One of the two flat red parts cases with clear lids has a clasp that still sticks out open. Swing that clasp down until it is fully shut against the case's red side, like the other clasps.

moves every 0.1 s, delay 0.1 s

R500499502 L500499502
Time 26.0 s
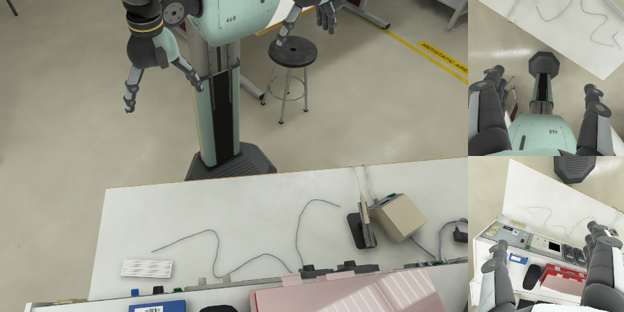C553 R458619380500600500585500553126t500425645i523574647m500574647r477574647e415550443 L540622439500600500415500447126t500576645i523426647m500426647r477426647e574547510

Rt500507503i500496502m500496502r500496502
R501499502t500532510i500481507m500481507r500481507
Rt500566508i500458510m500458510r500458510 L501500502
Rt500592493i500446508m500446508r500446508
Rt500593475i500450502m500450502r500450502
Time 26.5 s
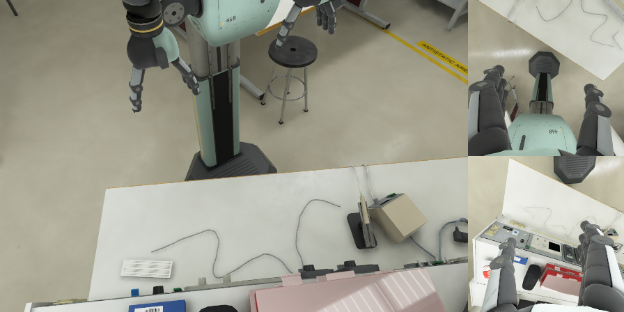C553 R458619380500600500585500553092t500448653i523558653m500558653r477558653e415550443 L540622439500600500415500448126t500576645i523426647m500426647r477426647e574547510

Rt500566473i500469499m500469499r500469499
Rt500531484i500489499m500489499r500489499
Rt500513492i500498499m500487498r500498499
Rt500507494i500495492m500477490r500495492
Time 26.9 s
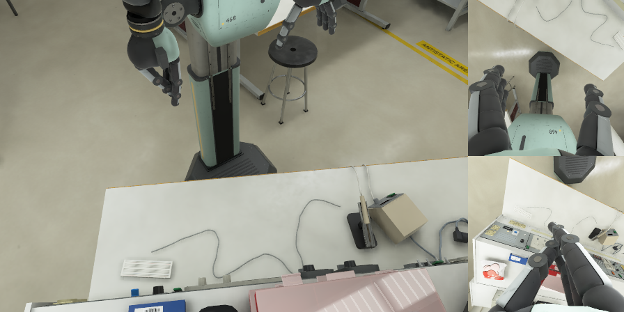C553 R458619380500600500585500553000t500518644i523512656m500529658r477512656e415550443 L540622439500600500415500448126t500576645i523426647m500426647r477426647e574547510

Rt500492500i500494475m500474473r500494475
Rt500485499i500499458m500482457r500499458
Rt500484499i500505463m500487459r500505463
Rt500482502i500509476m500487468r500509476
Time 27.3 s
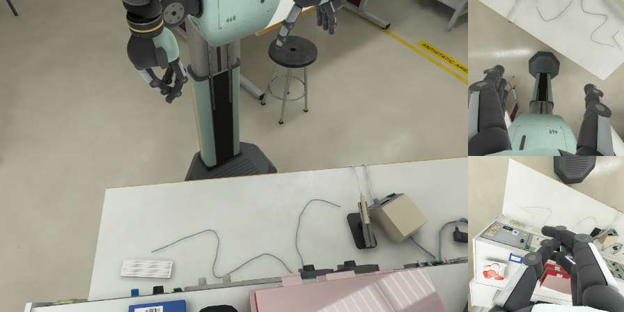C553 R458619380500600500585500553000t500516642i523502633m500527646r477502633e415550443 L540622439500600500415500448126t500576645i523426647m500426647r477426647e574547510

Rt500491500i500504491m500496482r500504491
Rt500494500i500504497r500504497
Rt500497500i500502499m500500496r500502499
R503500500499501499500t500498501
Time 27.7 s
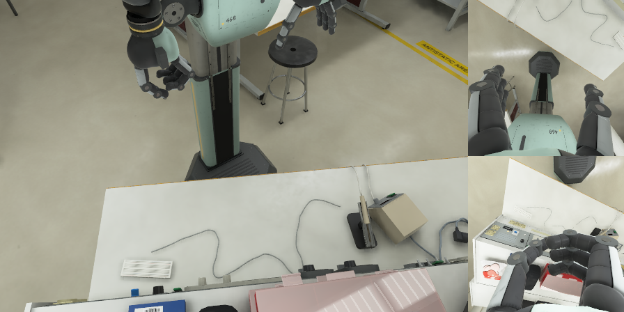C553 R458619380500600500585500553000t500501643i523509609m500513611r477509609e415550443 L540622439500600500415500448126t500576645i523426647m500426647r477426647e574547510

R508503496498503497500m500499498e501500498
R514506491498506495500t500501501e500503494
R520509487497508494500m500499499
R526513482496510491500
